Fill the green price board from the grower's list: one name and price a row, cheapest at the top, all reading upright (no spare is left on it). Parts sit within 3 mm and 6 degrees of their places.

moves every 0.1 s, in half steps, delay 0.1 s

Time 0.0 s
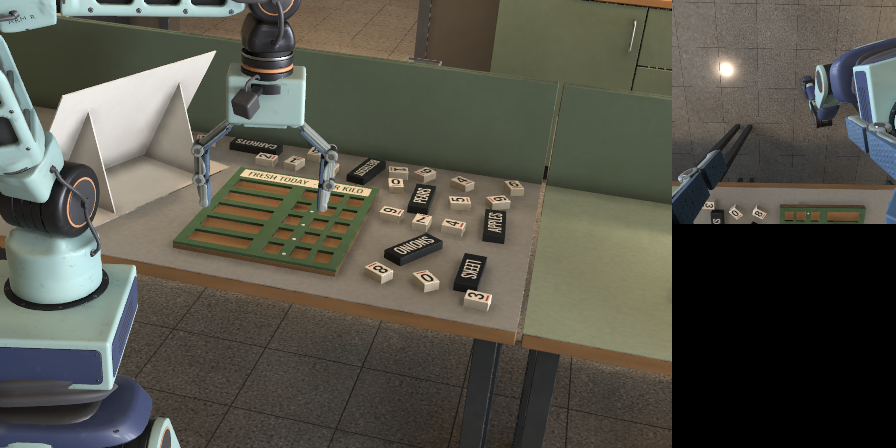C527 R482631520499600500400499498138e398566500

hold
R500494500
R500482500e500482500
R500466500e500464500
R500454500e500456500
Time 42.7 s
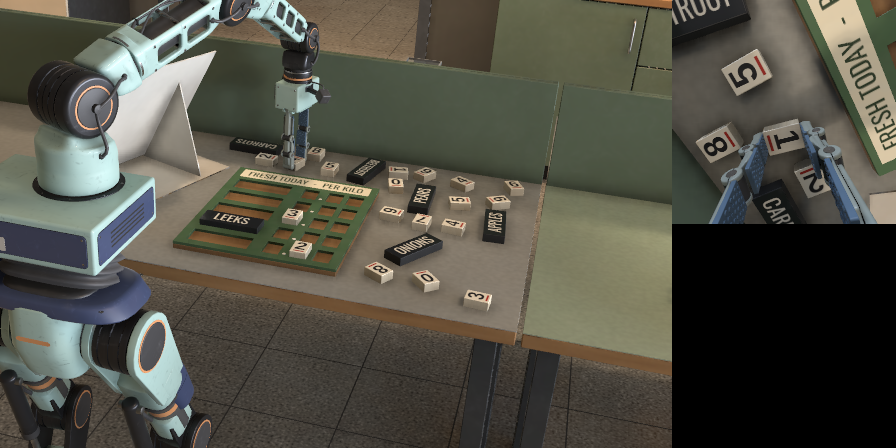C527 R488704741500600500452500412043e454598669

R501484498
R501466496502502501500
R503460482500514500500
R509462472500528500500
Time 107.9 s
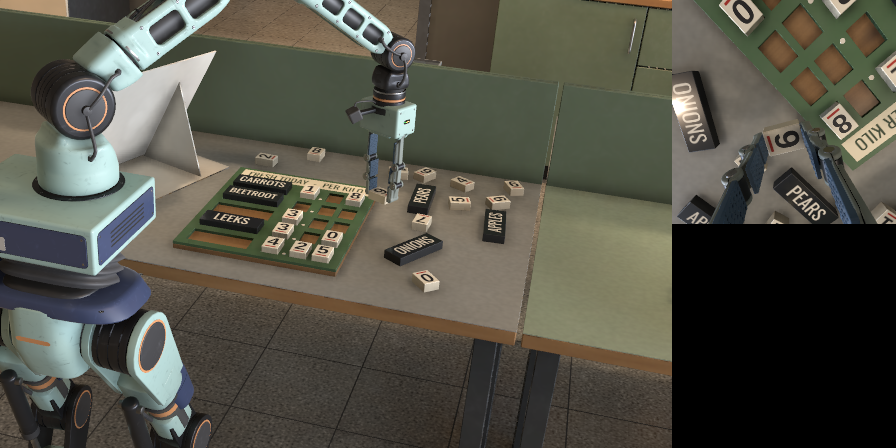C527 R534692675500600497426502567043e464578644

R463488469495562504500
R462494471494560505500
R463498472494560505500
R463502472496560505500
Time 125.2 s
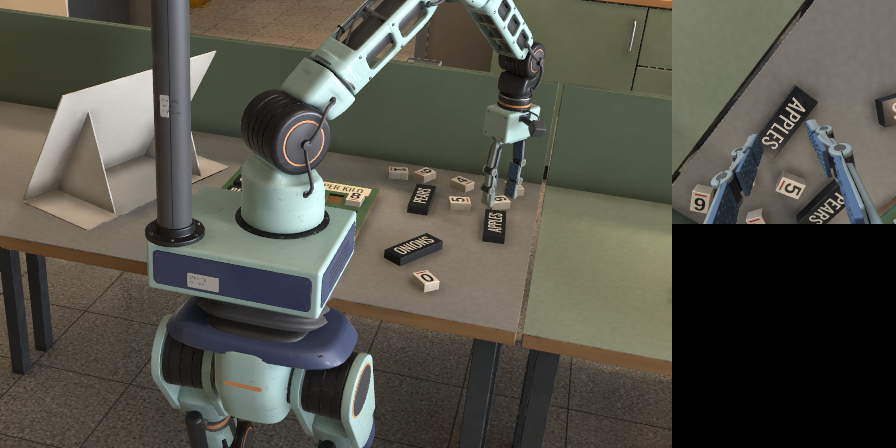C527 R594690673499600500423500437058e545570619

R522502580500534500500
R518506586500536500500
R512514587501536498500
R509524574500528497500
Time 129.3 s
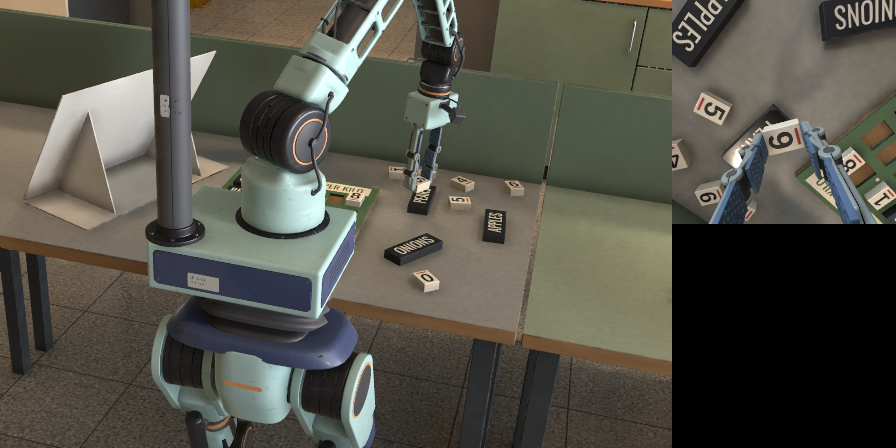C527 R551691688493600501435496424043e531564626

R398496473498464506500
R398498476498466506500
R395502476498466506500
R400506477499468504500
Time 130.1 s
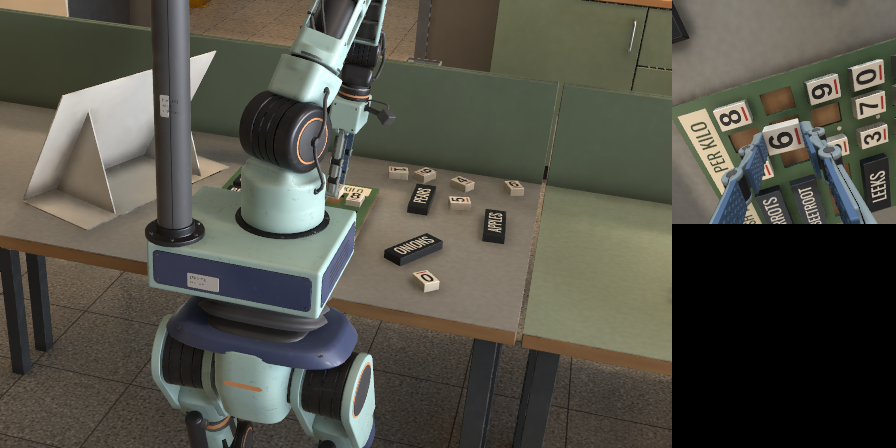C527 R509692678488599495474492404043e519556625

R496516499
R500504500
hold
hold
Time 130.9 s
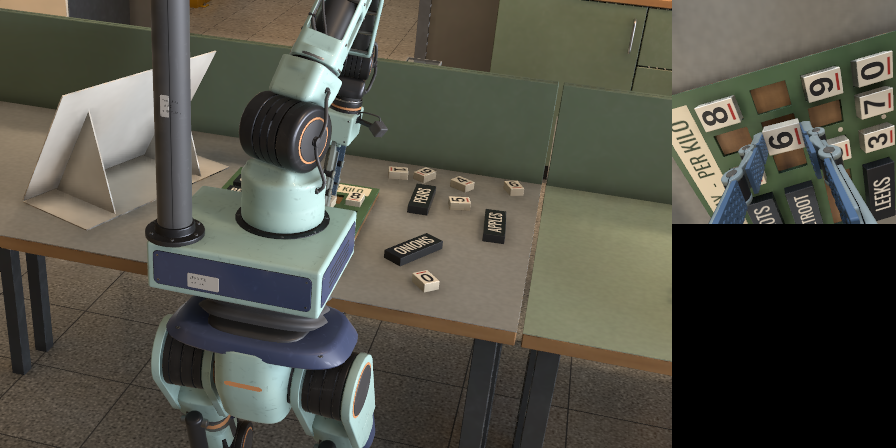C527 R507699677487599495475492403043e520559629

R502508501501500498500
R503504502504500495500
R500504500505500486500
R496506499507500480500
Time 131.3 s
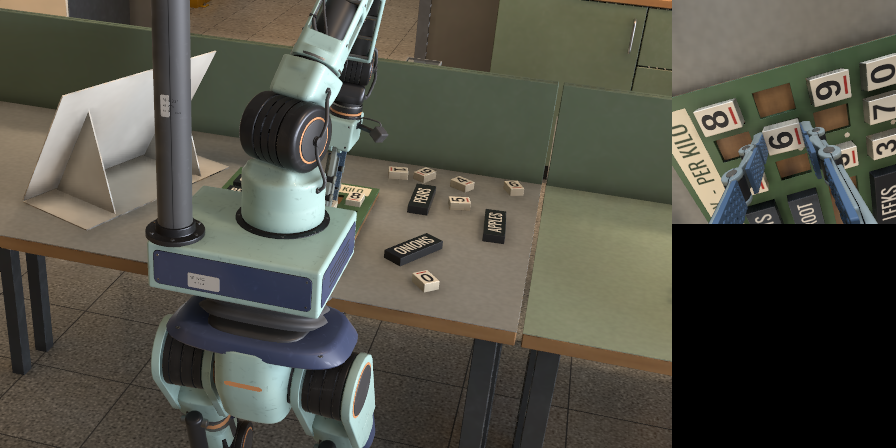C527 R508701678489599496476493403043e519560630

R494506498505500484500
R496504499503500492500
hold
hold
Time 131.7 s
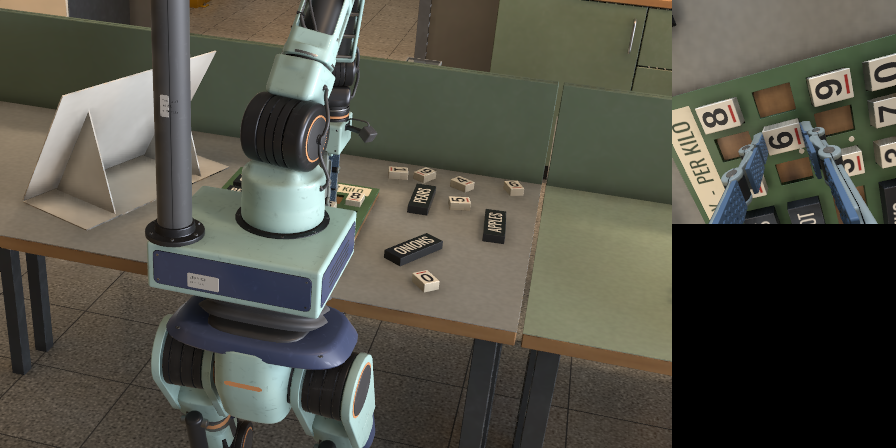C527 R507702678500600500475500403043e510558631

R500500500
hold
R500500500500500500510
R500500500500500500506
hold
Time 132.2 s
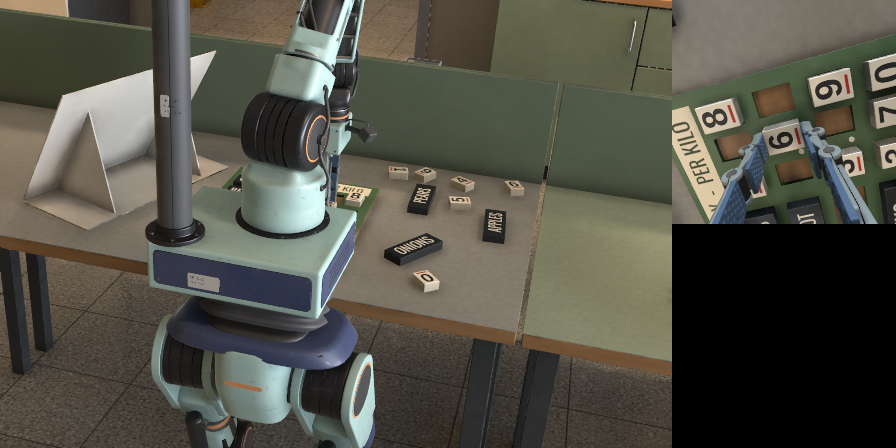C527 R507702678500600500475500403044e510558631

hold
R500498500
R500486500
R502470501500500500509
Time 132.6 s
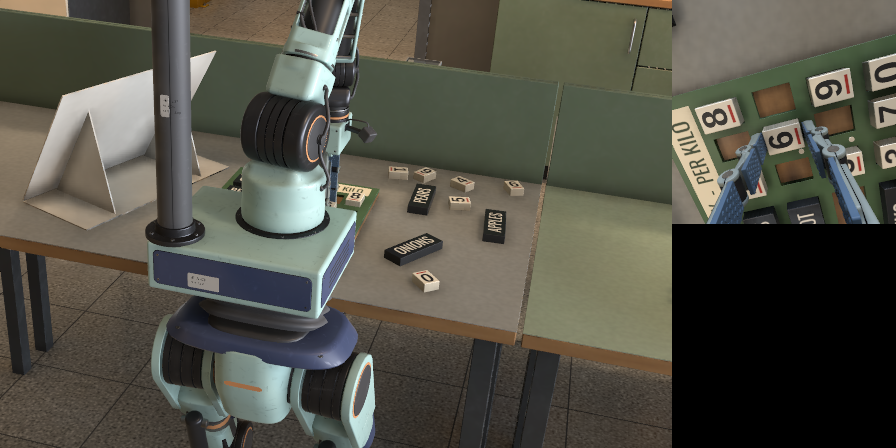C527 R507702678500600500475500403049e510558631

R513464512
R525466529500504500500
R544472548500510500500
R559478565500516500500
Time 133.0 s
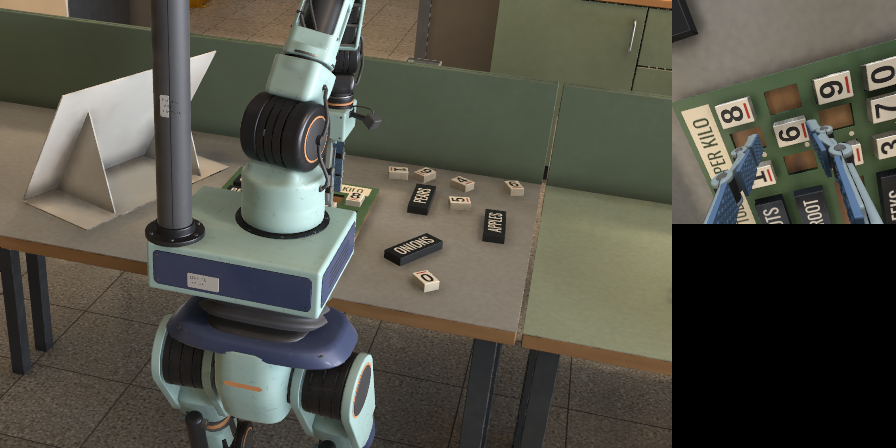C527 R510695681500600500474500403058e511555628

R566488572500522500500
R567494574500524500500
R569496575500524500500
R572498574501522498500
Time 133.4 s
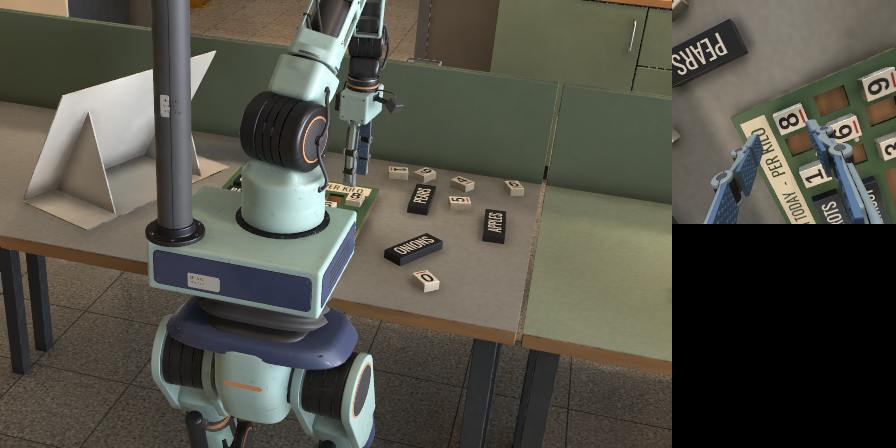C527 R522692694500600500462500408058e517561633

R570500573501522498500
R573500573501522498500
R574502571501522498500
R572504570503520500500
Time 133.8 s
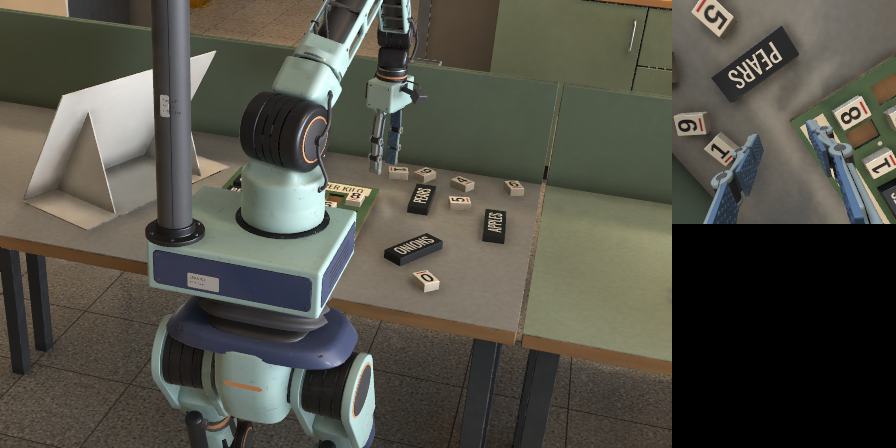C527 R539691712500600499444499417058e522573642

R575506570503520500500
R575508567501520498500
R562514557501514498500
R546520545
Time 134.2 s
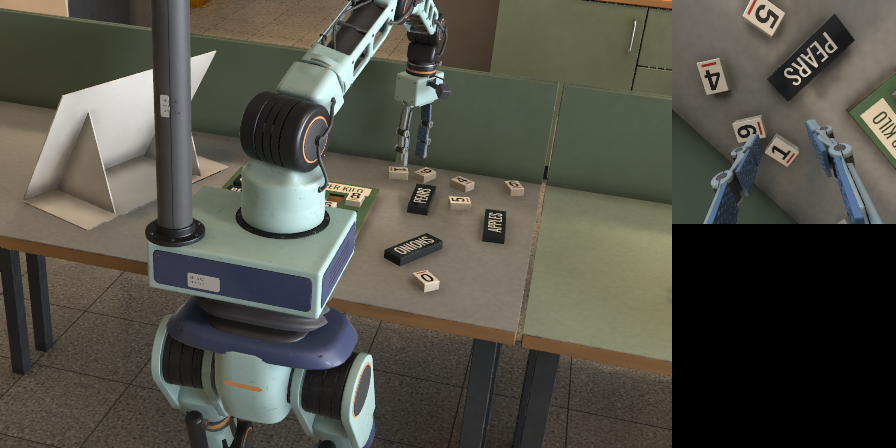C527 R556692727499600499432499427058e528591651

R529526527
R513526512
R504516505
hold
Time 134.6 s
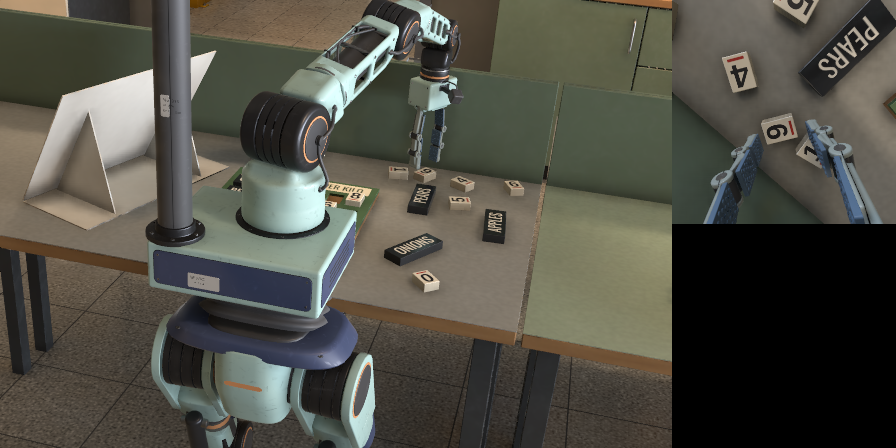C527 R562697733499600499430499428058e529606655

R502500501501502498500
hold
hold
R502512501
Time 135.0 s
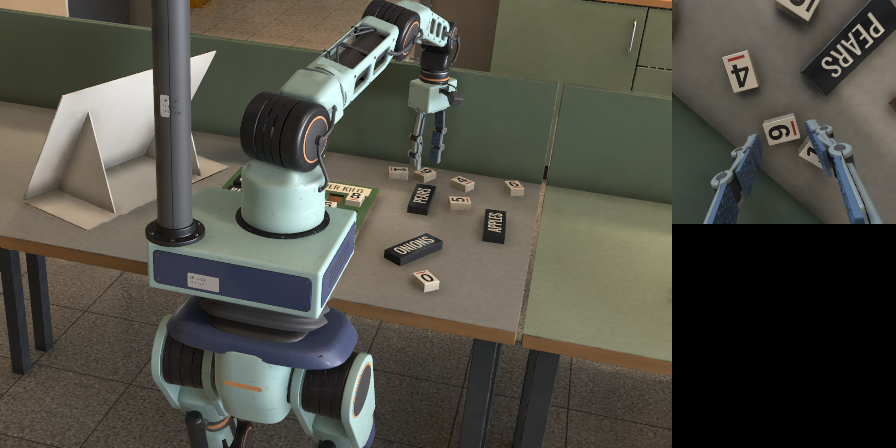C527 R563698734500600500430500429058e529606656

R503522502
R503526502
R502522501
R500518500
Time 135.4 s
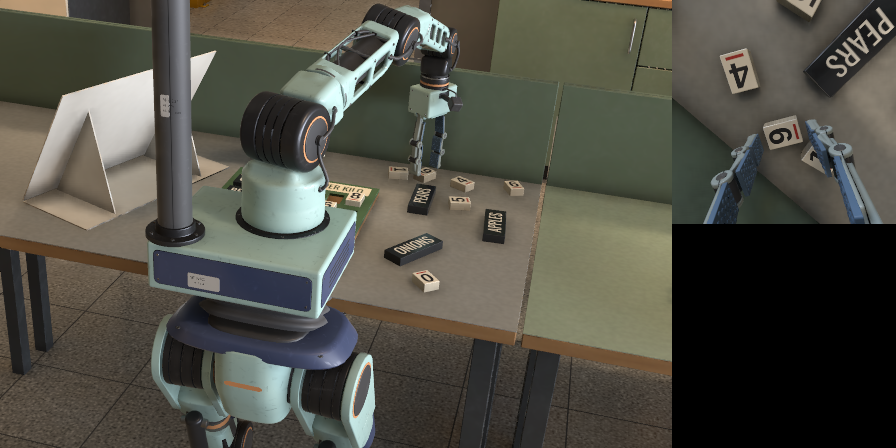C527 R563701734500600500430500429058e529609656

R502510501
R500504500
hold
hold
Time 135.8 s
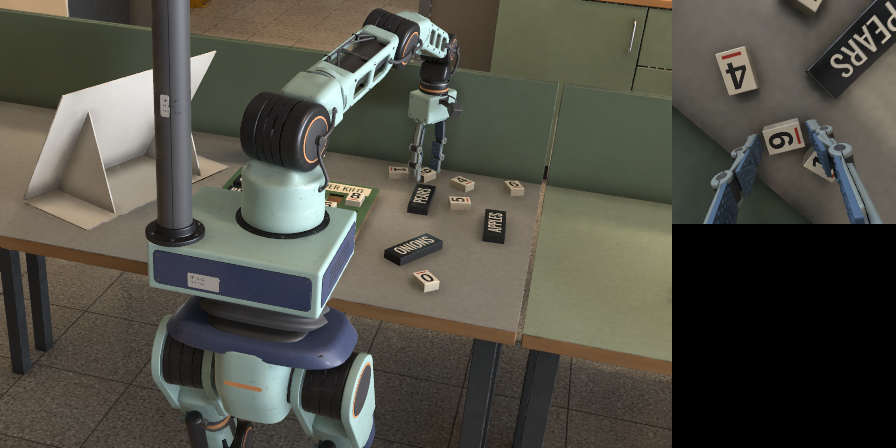C527 R563705734500600500430500429058e530611656

R500500500500500500460
R500500500500500500460
R500500500500500500460
R500500500500500500460
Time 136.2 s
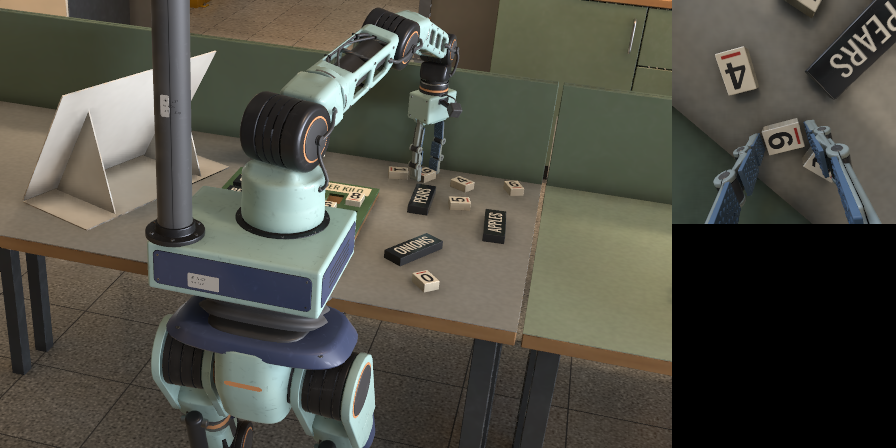C527 R563705734500600500430500429049e530611656

R500500500500500500490
R500500500500500500490
R500498500500500500490
R500484500
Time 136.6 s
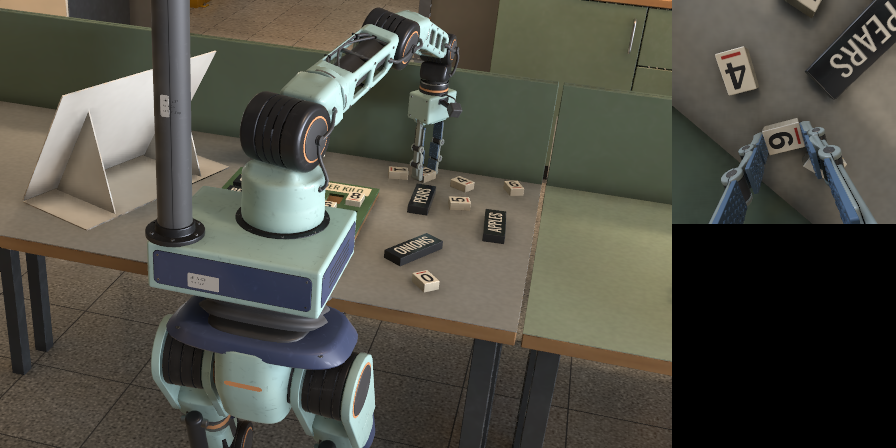C527 R563705734500600500430500429043e530611656

R498470499
R487462488
R474462475500496503500
R453464459499488504500
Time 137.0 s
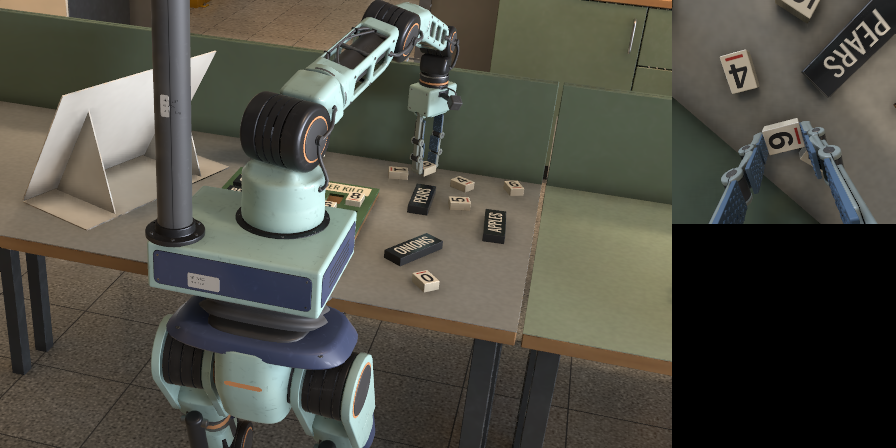C527 R562699733500600500430500429043e529605655

R437474445499480504500
R427482437500476507500
R422484434498474509500
R423484436497474508500
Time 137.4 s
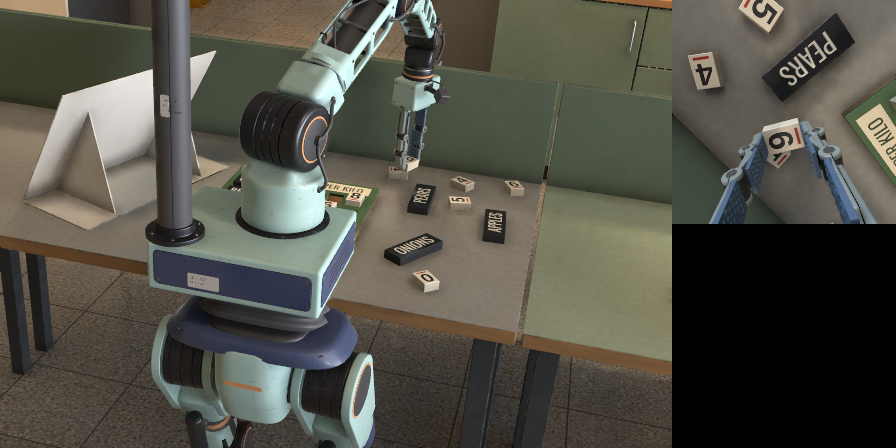C527 R549693722497600501440499420043e527584647

R420484440497474508500
R419486438497474508500
R420488440497474508500
R419496441497474508500
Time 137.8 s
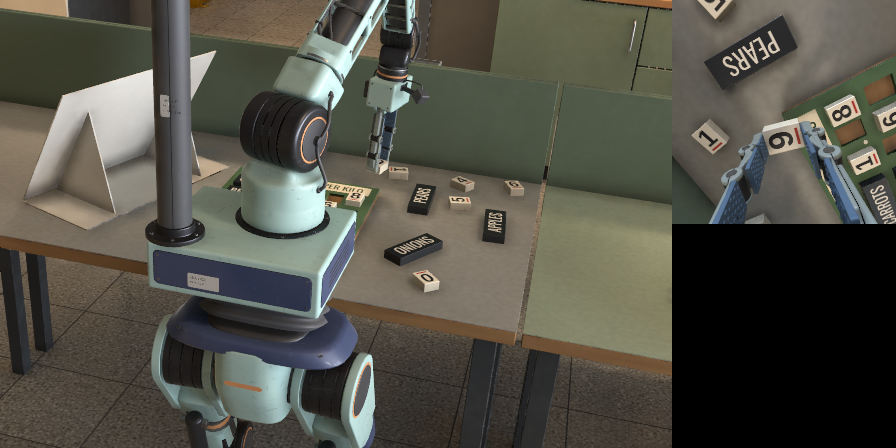C527 R532690708493600499457496410043e524570638

R421504442497476508500
R433514452497482508500
R448522463498490506500
R470528480499496502500
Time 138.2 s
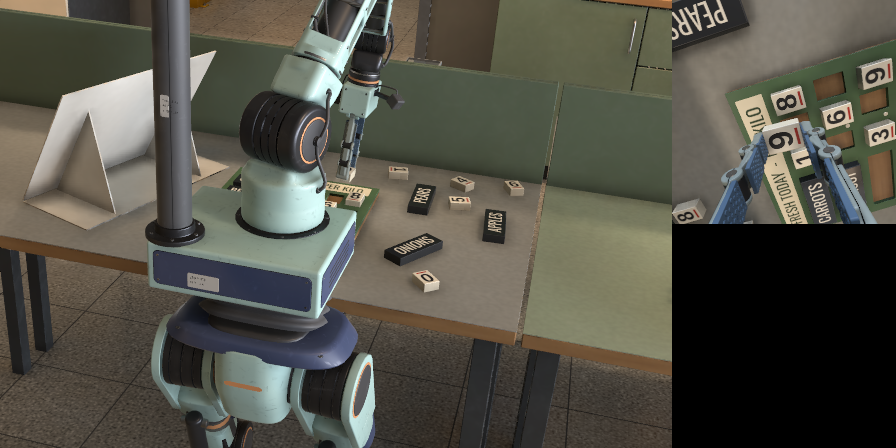C527 R515691696488599496474493404043e520563633

R486528492
R497518498
hold
R502500501
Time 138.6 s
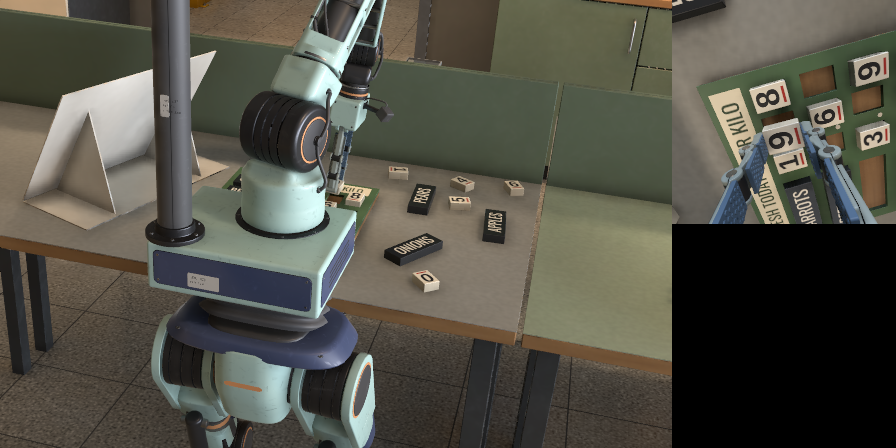C527 R511696693488599495476492403043e520564635

hold
R502502501
R502512501
R502520501
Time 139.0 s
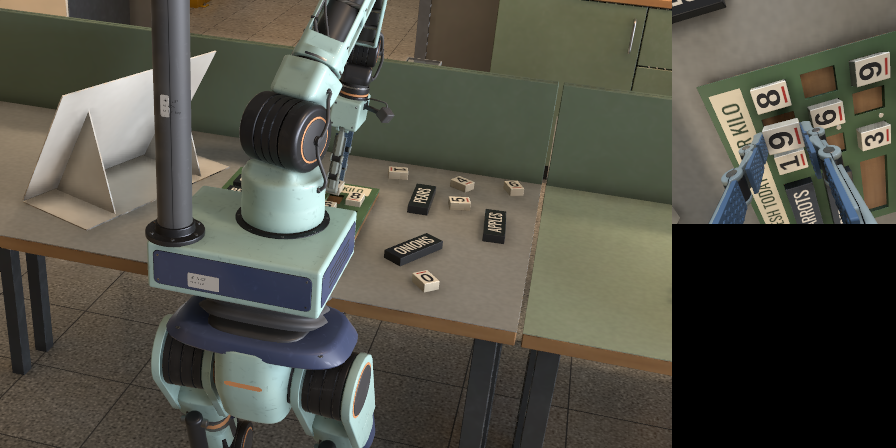C527 R511696693488599495475492403043e520565635

R502520501
R502514501
R502508501501500498500
R503504502502500497500
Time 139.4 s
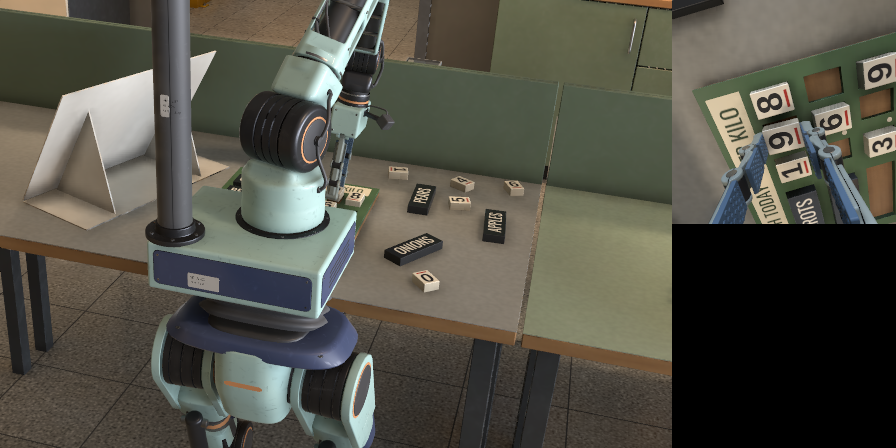C527 R512700693488599495475492403043e521567637

R500504500505500486500
R496506499507500480500
R496506499506500485500
R497506498503500492500
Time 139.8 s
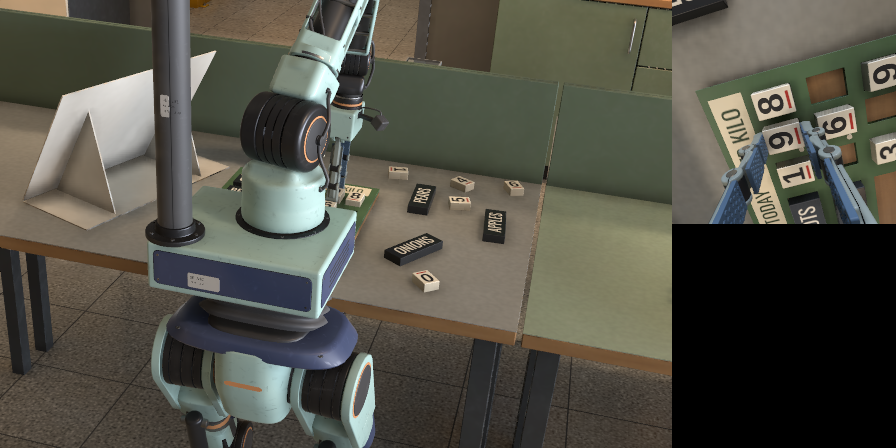C527 R512701693496600499475498403043e515565637

R498504499
hold
hold
hold
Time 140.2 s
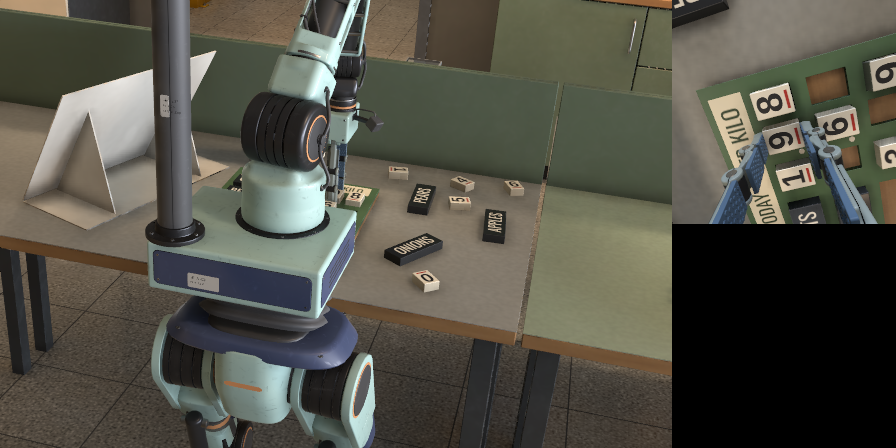C527 R511702693500600500475500403043e512564638

R500500500500500500510
R500500500500500500506
hold
hold
R500492500
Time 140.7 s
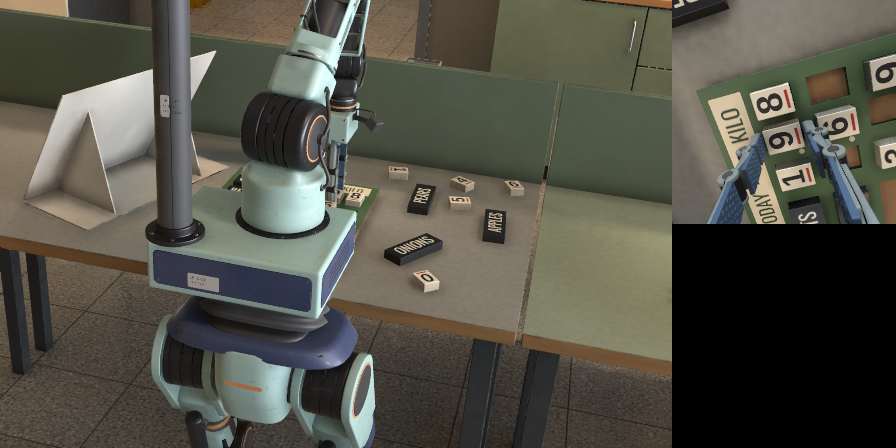C527 R511702693500600500475500403049e512564638

R500476500
R510464500500500500509
R529458502500504500500
R555462507500518500500
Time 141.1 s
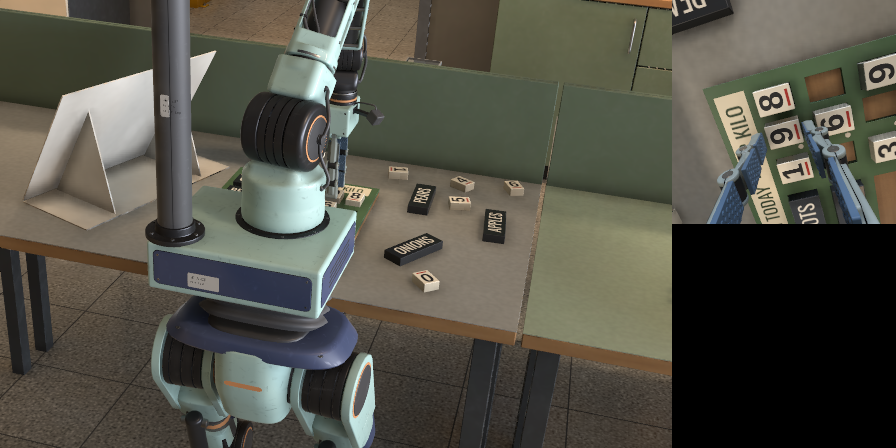C527 R512698693500600500475500403050e512562635

R580468510500540500500
R596476510499554502500
R598482509499560502500
R601488509500562500500
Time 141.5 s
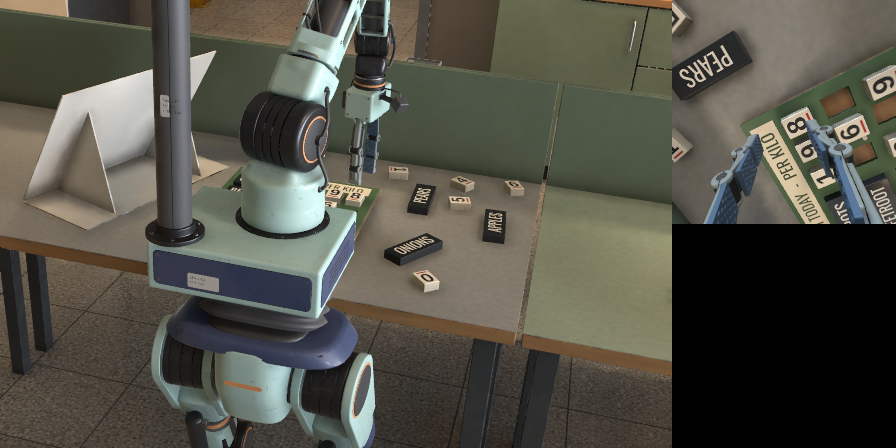C527 R528690695500600500450500413058e517560632

R600492510498562499500
R601498509498562499500
R601502506501562498500
R600508503501562498500
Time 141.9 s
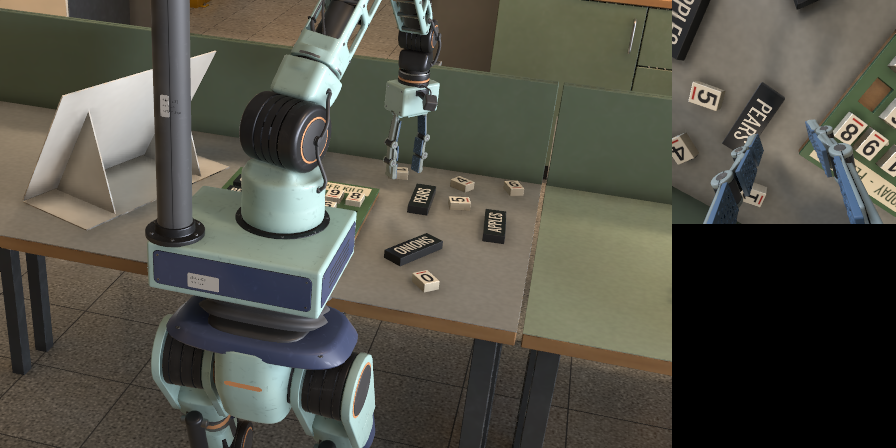C527 R550688697499600499416499446058e523565634

R598514504500562500500
R590522503500554500500
R576528502501538498500
R554532501501522498500
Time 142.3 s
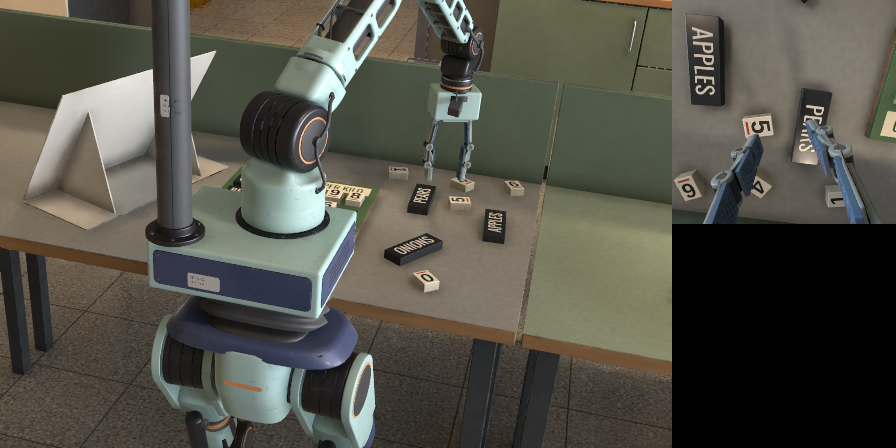C527 R571691698499600499401499489058e530574637

R527534501501510498500
R506526502
hold
R500502500
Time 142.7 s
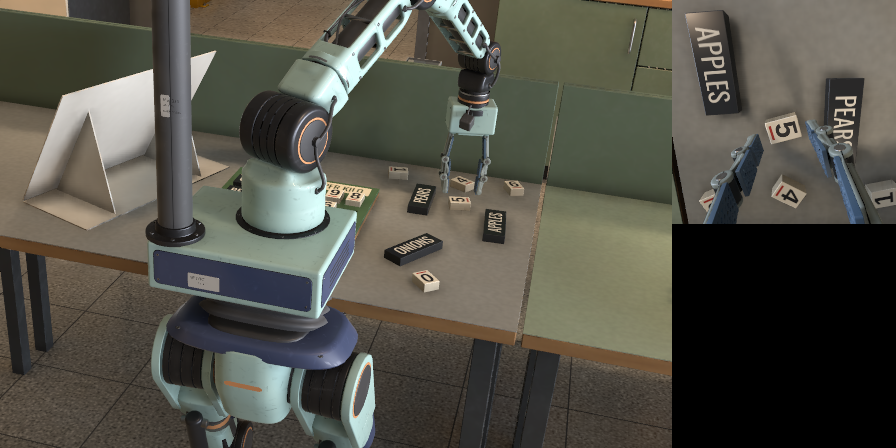C527 R578698698499600500400499499058e534580640

hold
hold
R500512500
R500524497
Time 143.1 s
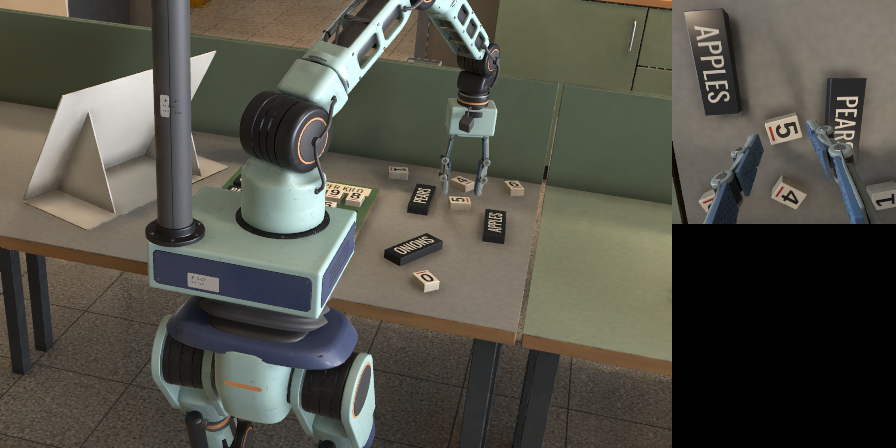C527 R579698698500600500400500499058e534580640

R500528497
R500524500
R500516500
R500510500500500500460
